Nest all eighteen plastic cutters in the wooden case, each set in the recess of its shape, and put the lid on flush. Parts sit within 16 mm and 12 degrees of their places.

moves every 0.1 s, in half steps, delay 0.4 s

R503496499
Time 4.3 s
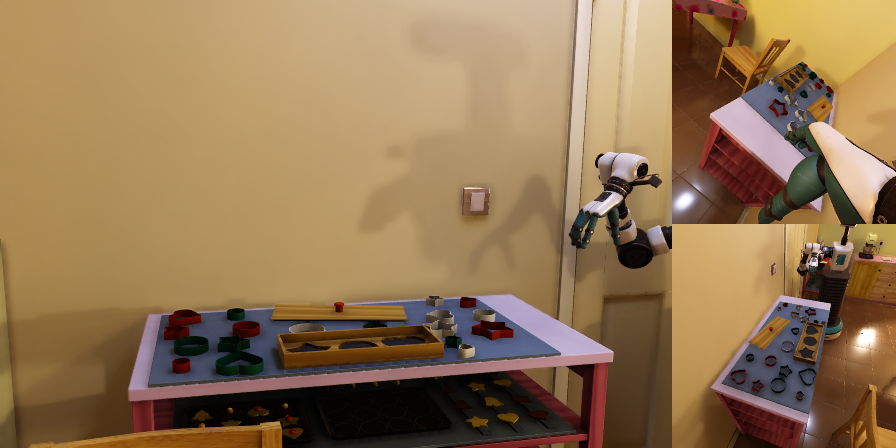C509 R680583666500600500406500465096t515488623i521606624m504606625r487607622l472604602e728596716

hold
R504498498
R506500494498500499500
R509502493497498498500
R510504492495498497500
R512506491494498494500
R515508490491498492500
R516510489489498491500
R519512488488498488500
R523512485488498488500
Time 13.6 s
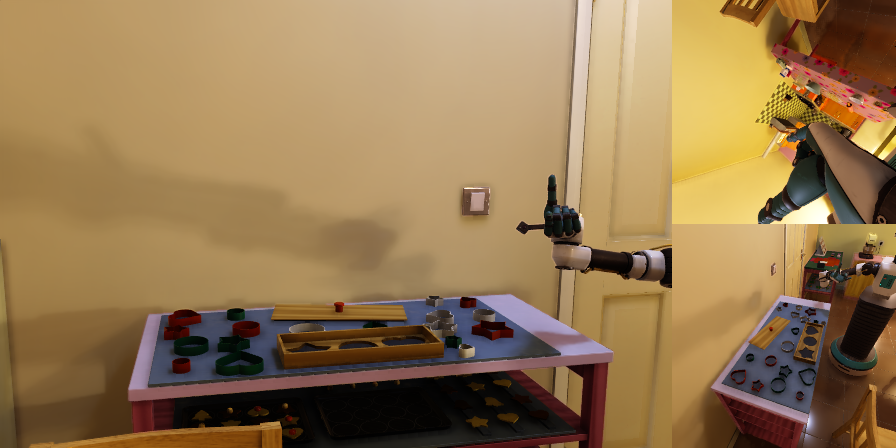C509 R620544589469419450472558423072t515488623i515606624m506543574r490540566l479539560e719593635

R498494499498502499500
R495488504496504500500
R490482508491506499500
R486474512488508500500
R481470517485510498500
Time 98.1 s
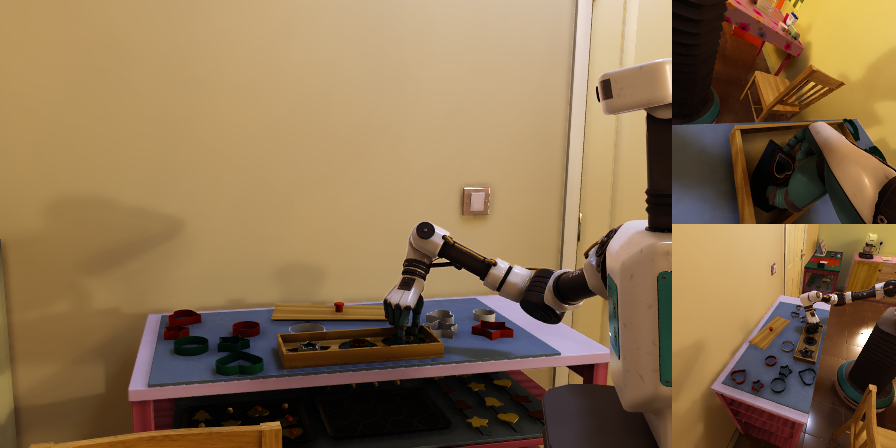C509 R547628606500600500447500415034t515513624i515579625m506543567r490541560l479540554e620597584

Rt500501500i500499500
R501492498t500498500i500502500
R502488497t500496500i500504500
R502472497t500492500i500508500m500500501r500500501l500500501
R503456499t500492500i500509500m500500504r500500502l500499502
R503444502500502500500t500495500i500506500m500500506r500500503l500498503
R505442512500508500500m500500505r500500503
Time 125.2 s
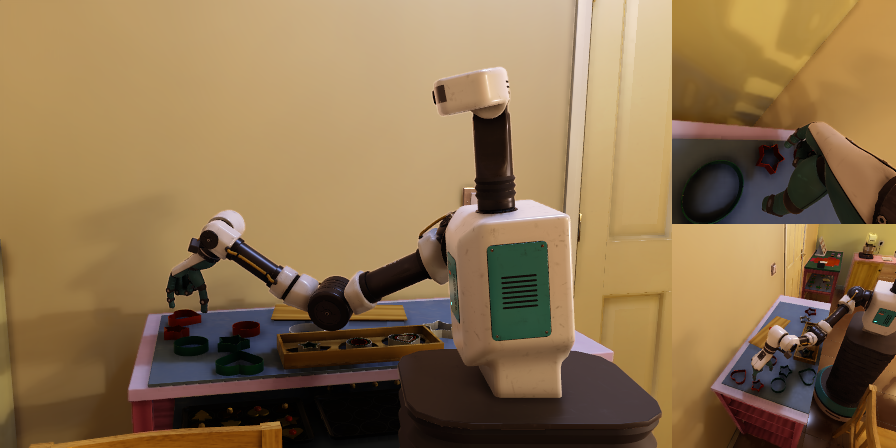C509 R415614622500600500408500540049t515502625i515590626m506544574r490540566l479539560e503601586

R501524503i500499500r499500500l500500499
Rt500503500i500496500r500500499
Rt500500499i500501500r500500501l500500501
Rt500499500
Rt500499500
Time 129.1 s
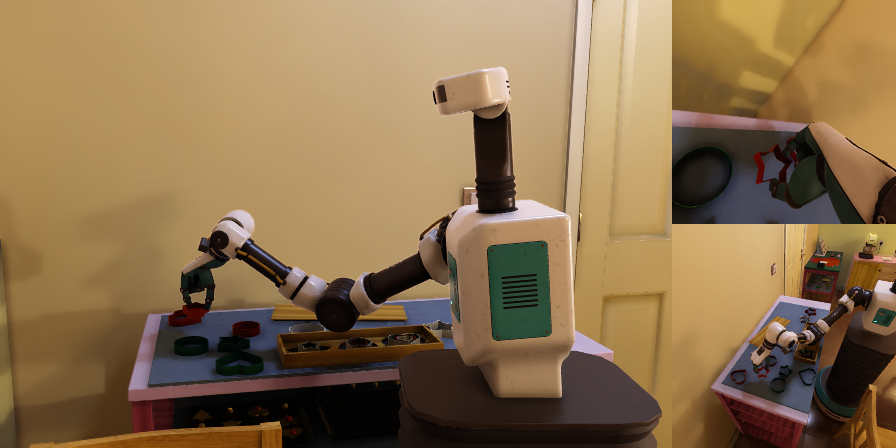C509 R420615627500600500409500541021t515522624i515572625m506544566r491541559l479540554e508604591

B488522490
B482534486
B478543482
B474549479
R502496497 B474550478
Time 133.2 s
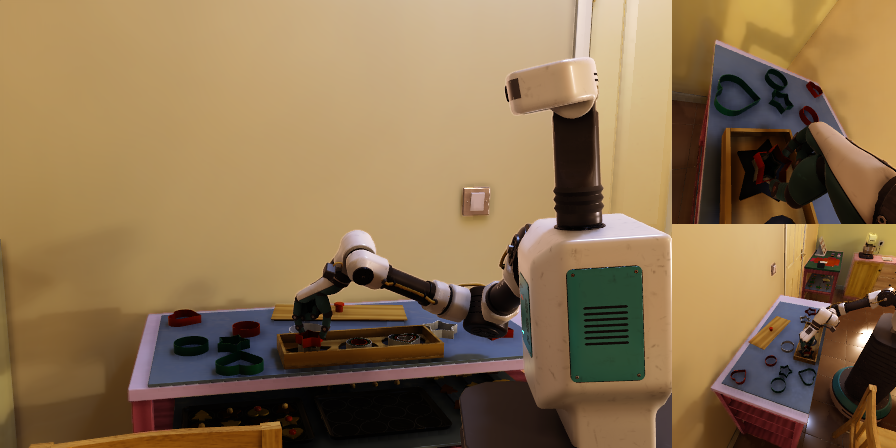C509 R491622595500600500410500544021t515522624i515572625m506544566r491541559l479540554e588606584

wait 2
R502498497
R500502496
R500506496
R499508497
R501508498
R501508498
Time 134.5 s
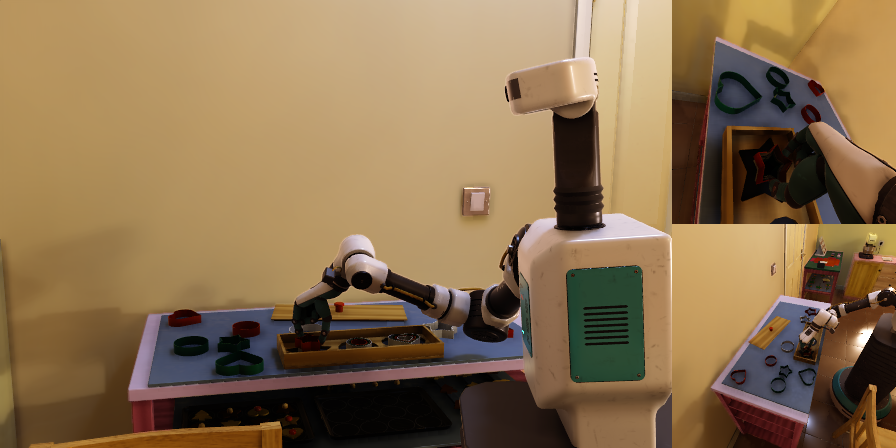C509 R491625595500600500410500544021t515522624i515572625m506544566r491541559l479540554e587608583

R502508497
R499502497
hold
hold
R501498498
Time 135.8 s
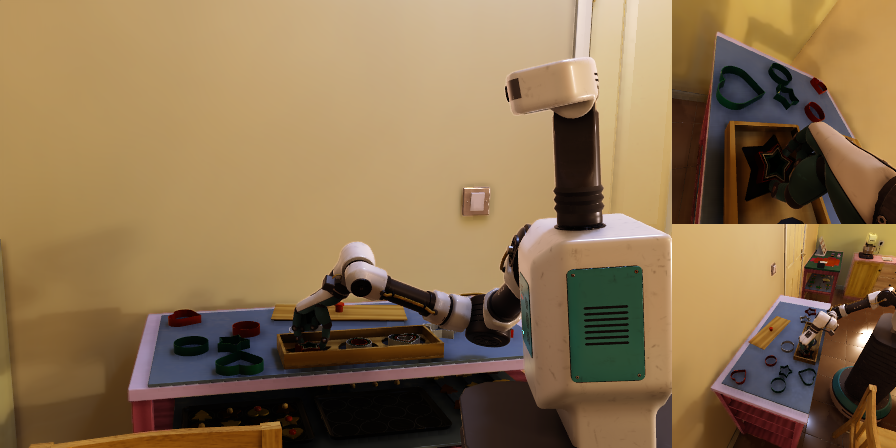C509 R491629595500600500410500544022t515521624i515573626m506544566r490541559l479540554e588610582

R483436501500504500500r500500502
R459448511500510500500m500500503l500500502
R434466517500518500500r500500502
R414482519500522500500r500500502
R402492521500524500500r500500502
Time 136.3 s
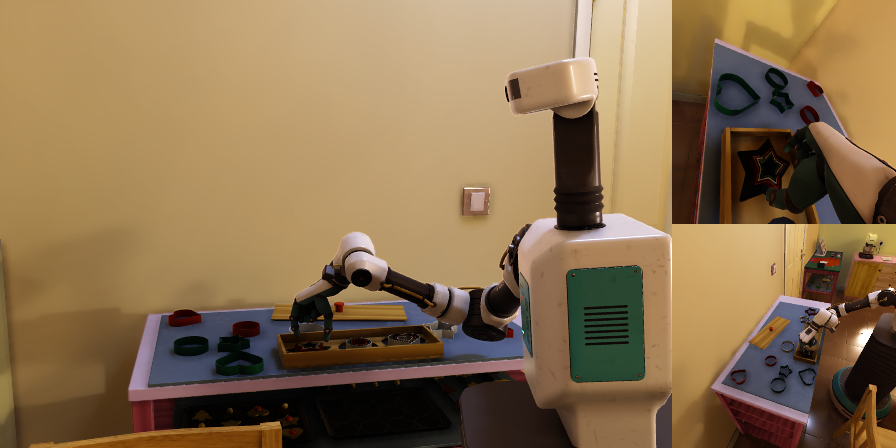C509 R491622596500600500410500544038t515510624i515584625m506543571r490540561l479539557e586608583

R395496524500526500500r500500502
R392498525503528499500
R395500524503528499500
R402512524503526499500
R421524520503522502500
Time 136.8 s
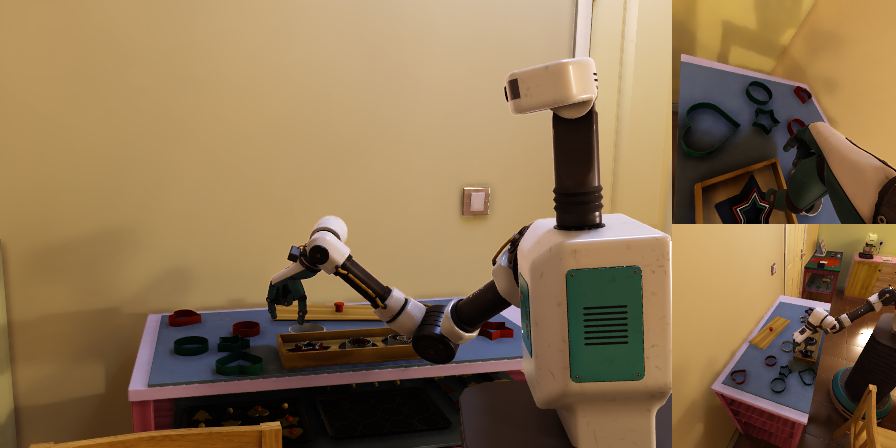C509 R474614600500600499417500556039t515510624i515584625m506543574r490540564l478539559e555613567

R449538512503514502500
R478540506503508502500
R497528501
hold
hold
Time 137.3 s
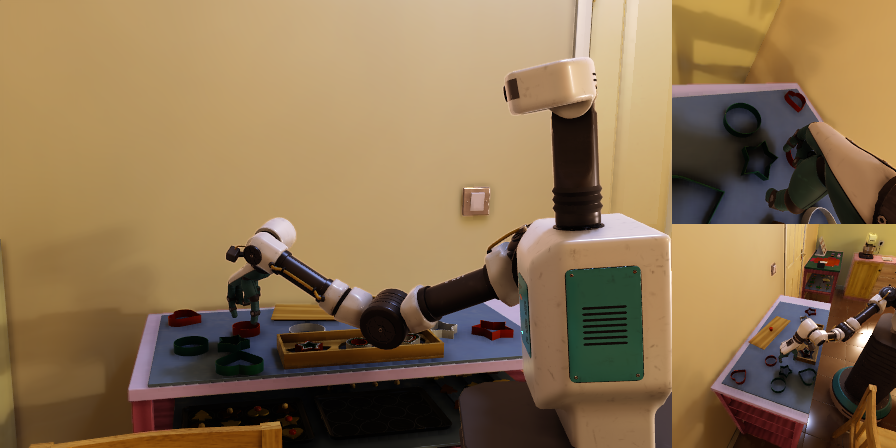C509 R449617606501600499431502573039t515510624i515584625m506543574r490540566l478539559e530599552

hold
hold
hold
hold
hold
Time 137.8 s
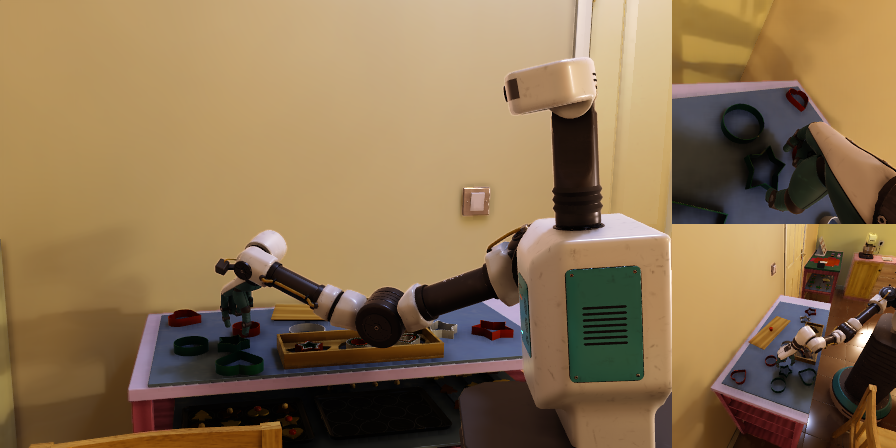C509 R446623607500600500434500575039t515510624i515584625m506543574r490540566l478539559e529599551

R503504499
R503512499
R503522499
R504526498
R502524497
R502518497
R501508498500500500500
hold
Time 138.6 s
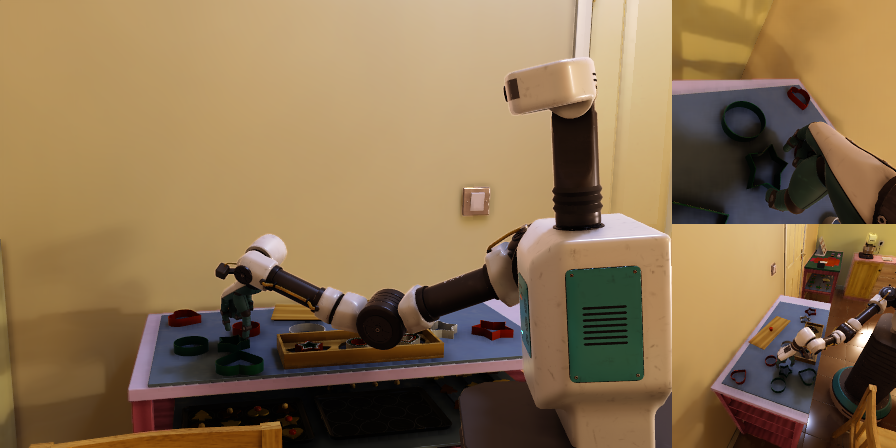C509 R446625607500600500434500575039t515510624i515584625m506543574r490540566l478539559e530600551

hold
hold
hold
Rt500506500i500494500
Rt500512500i500488500
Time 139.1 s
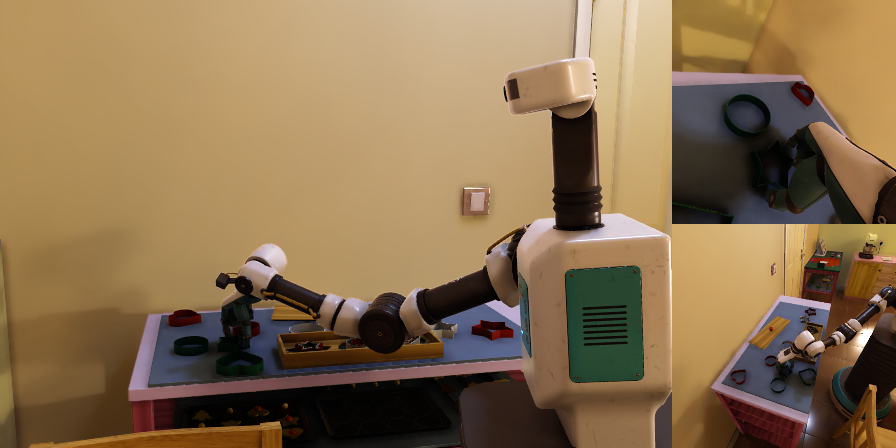C509 R446630607500600500434500575039t515510624i515584625m506543574r490540566l478539559e530601550

Ri500489500
Rt501504500i501496500m500500499
R502492497t501504499i501496499m500500497r500500497l501500498
R502474497t501506499i501494499
R504452498t500506499m500500497r500500497l501500497
R506436497m500500497r500500497
R517434494500498500500m500500497l500500498
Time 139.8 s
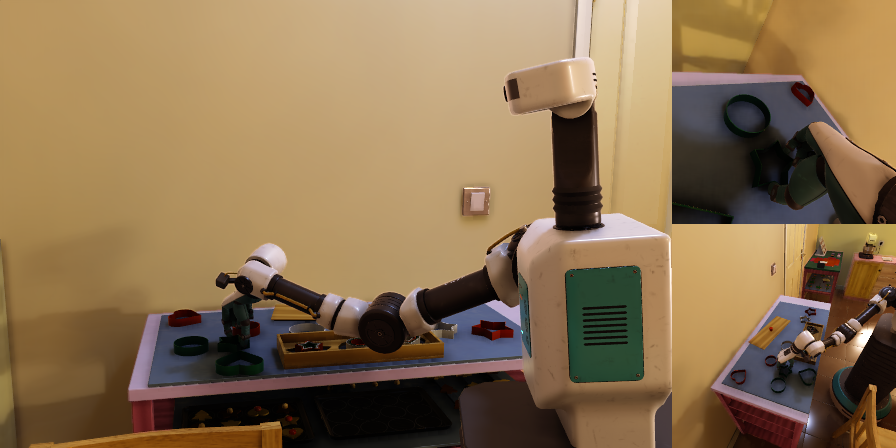C509 R446630607500600500434500575027t515518624i515576626m506543574r490540566l478539559e530601550

R542444488500490500500m500500497r499501498l500501498
R568460482500482500500
R593476476500476500500
R605488472500472500500
R614496468498470499500m500501499r500501499
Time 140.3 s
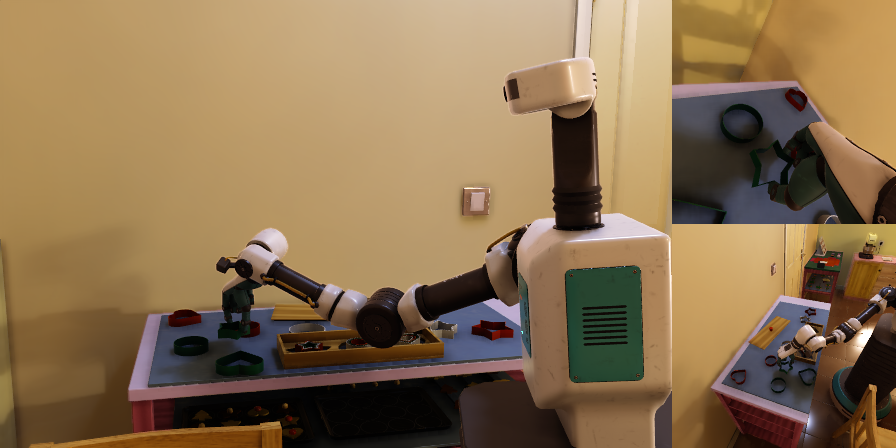C509 R447620607500600500434500575027t515518624i515576625m506544569r491540561l479539555e530599551

R617498467498470499500
R606500470498474499500
R592508473498476499500
R575516475498478499500
R554530479498484499500
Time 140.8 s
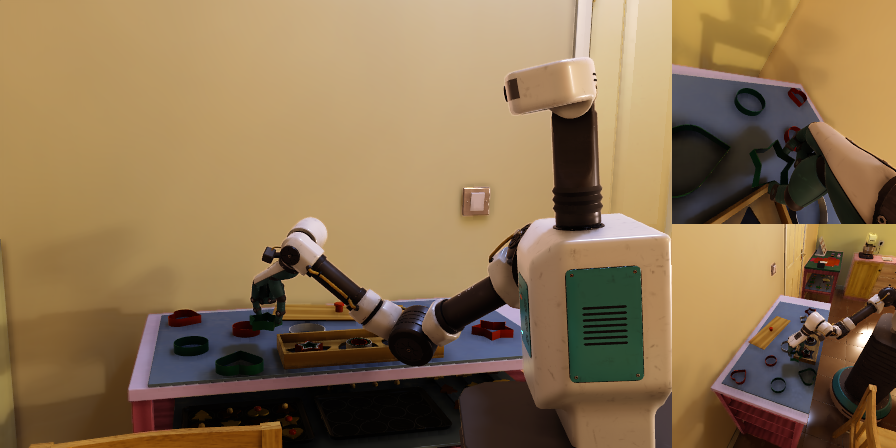C509 R466615602499600501422499563027t515518624i515576625m506544567r490541560l479540554e549613562

R530536485498490499500
R511528493
hold
hold
hold
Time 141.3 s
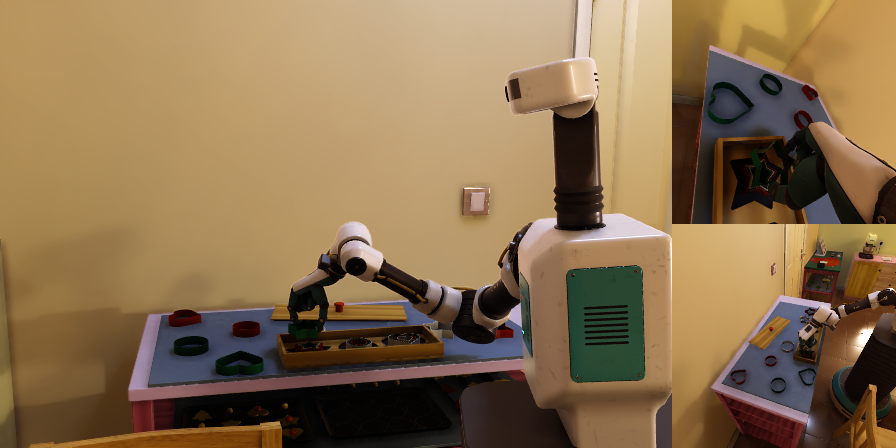C509 R489617596500600501411499545027t515518624i515576625m506545566r490542559l479540554e584607583

hold
hold
hold
R499496497
hold
hold
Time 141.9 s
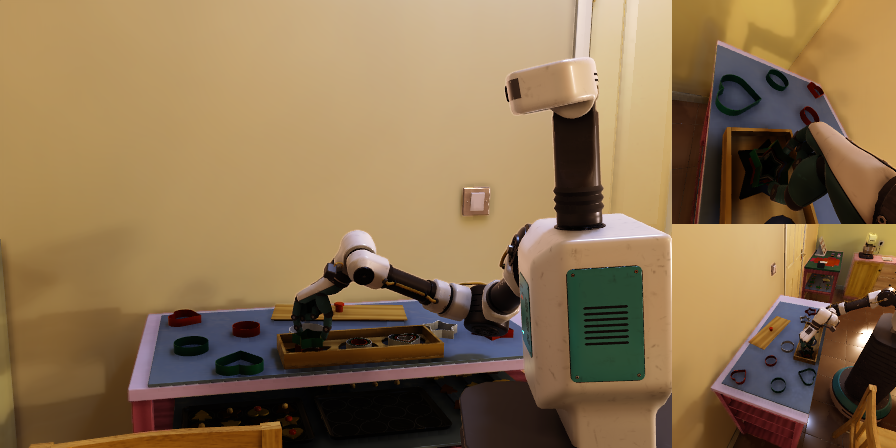C509 R491622595500600500410500543027t515518624i515576625m506545566r490542559l479540554e588606585

hold
R501496498
R500498500
R501500503
R500504500
R501506498
R502508497
R501508498
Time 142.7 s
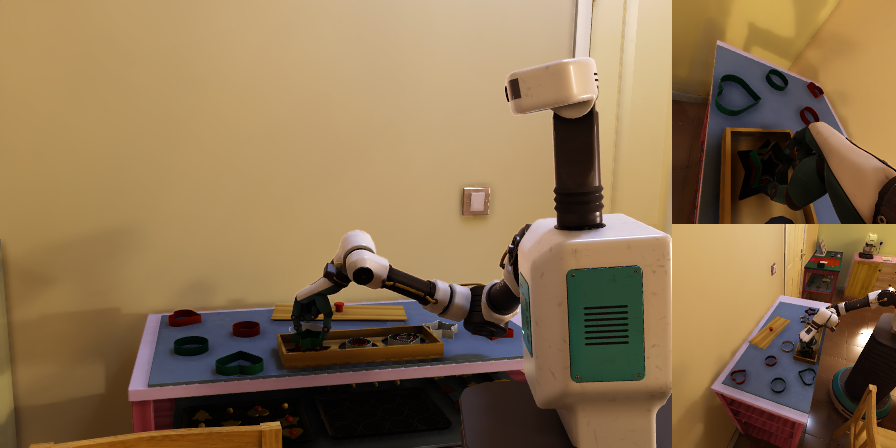C509 R491622596500600500410500543027t515518624i515576625m506545566r490542559l479540554e588606585

R501510498
R501510498
R502510497
R502508497
R499508497
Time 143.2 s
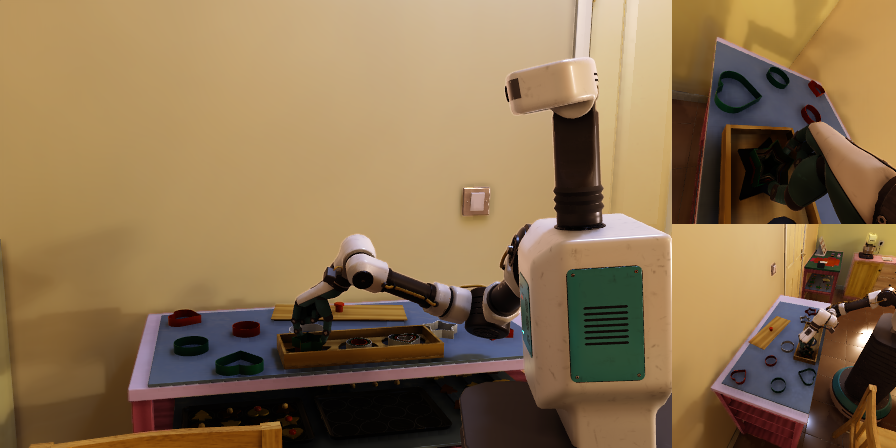C509 R491625596500600500410500543027t515518624i515576625m506545566r490542559l479540554e588607584

R499508497
hold
hold
hold
R501494498t500503500i500496500
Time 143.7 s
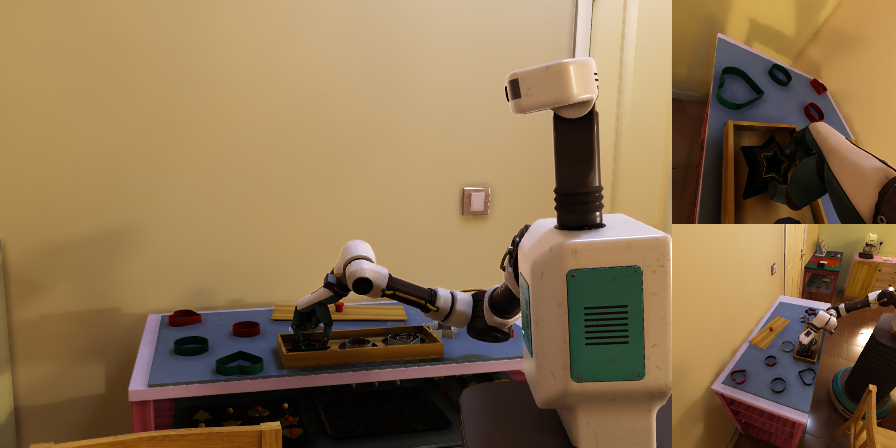C509 R491628596500600500410500543027t515518624i515576625m506545566r490542559l479540554e589609583

Rt500501500i500499500
R501492498t500498500i500501500
R501488498t500497500i500504500
R501470498t500493500i500507500m500500501r500500501l500500501
R501452498t500482500i500518500m500499504r500500502l500499502
R501438505500502500500t500479500i500520500m500499505r500500503l500499504
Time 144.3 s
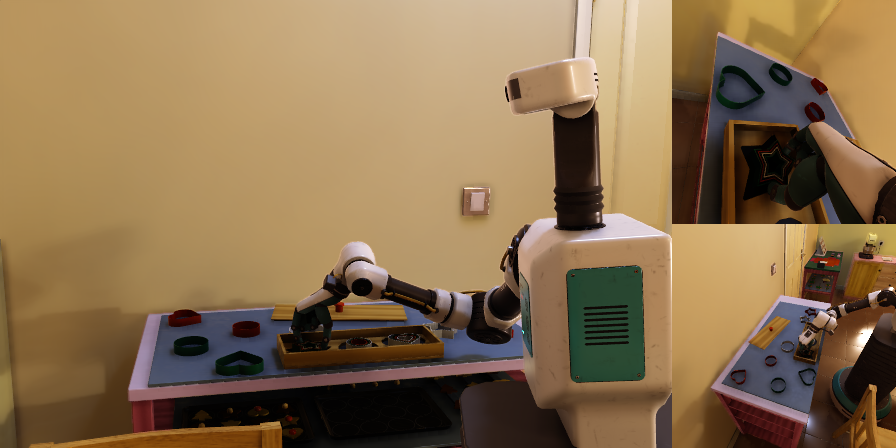C509 R491629596500600500410500543028t515517624i515576626m506545566r490542559l479540554e589609583

R503438518500508500500t500485500m500500505r500500503
R506448548500518500500m500500504l501499502
R509466575500526500500r500500502l500500502
R510482581500526500500r500500502
R509492563500522500500m500500501l500500501
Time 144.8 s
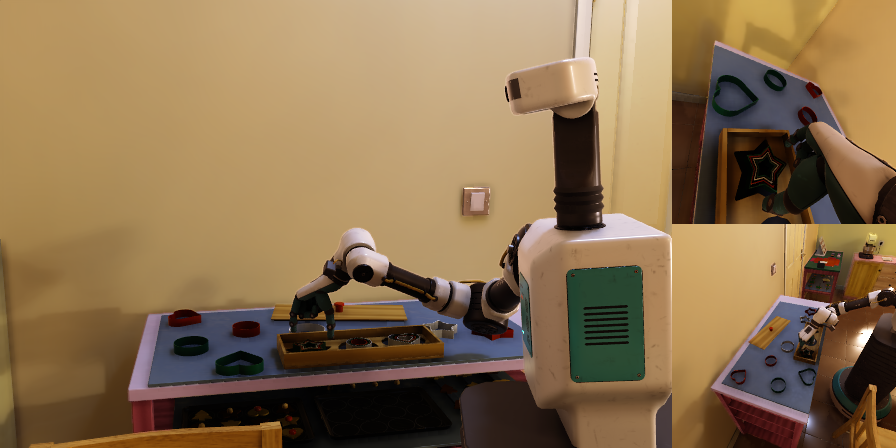C509 R491620597500600500410500544059t515497625i515598626m506543570r490541562l478539557e588605585

R506494534r500499501
R503496511r500499501
hold
hold
hold
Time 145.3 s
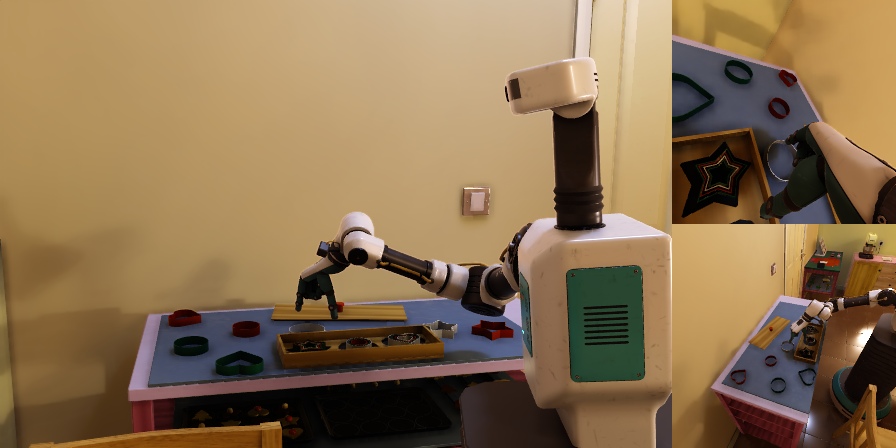C509 R493614612500600499419501558063t515494624i515600625m506544574r490541565l478539559e588596590

B500499501
B504494508
B512483522
R497500501500502500500 B521471537
B529461551
R491506507 B535455560
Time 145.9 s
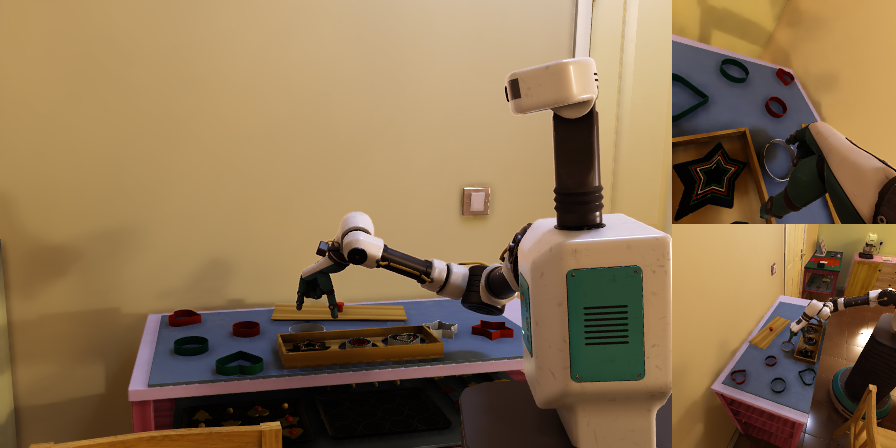C509 R493614614500600500420500560063t515494624i515600626m506544574r490540566l478539560e588596590

B538451565
B538451565
B534455561
B529462552
R505490491 B522470540
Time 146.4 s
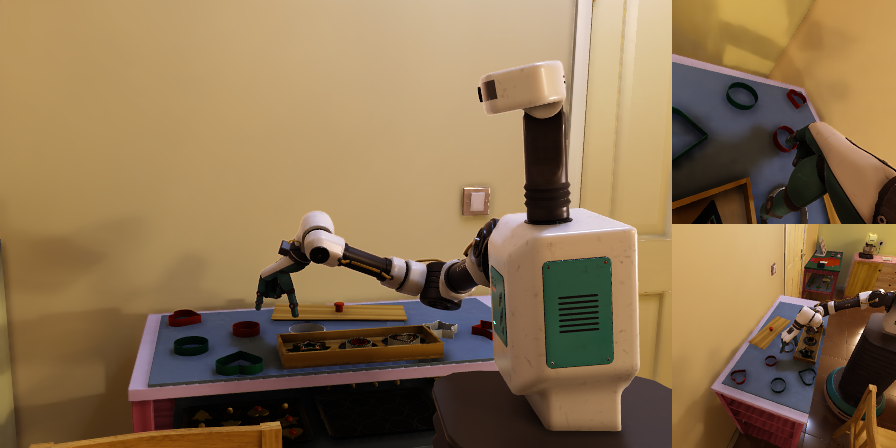C509 R464614615500600499413500549063t515494624i515600626m506544574r490540566l478539560e561597604

B514481526
hold
hold
hold
hold
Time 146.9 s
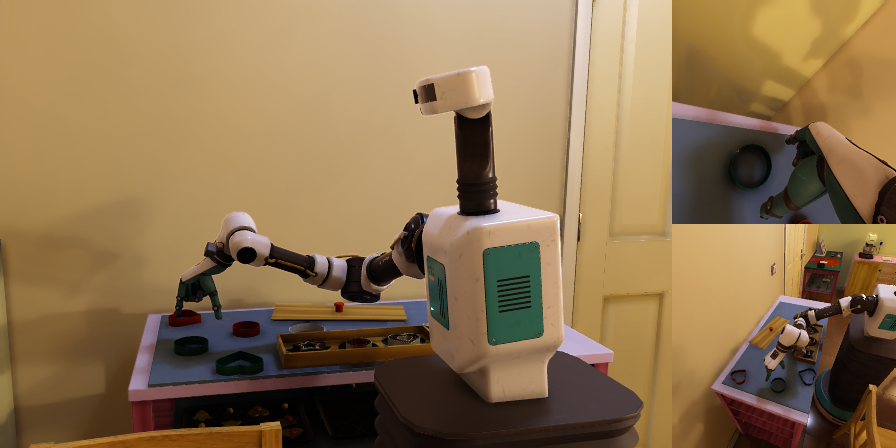C509 R424615608500600500405501531063t515494624i515600626m506544574r490540566l478539560e519596618

hold
hold
hold
hold
R502494501500502500500
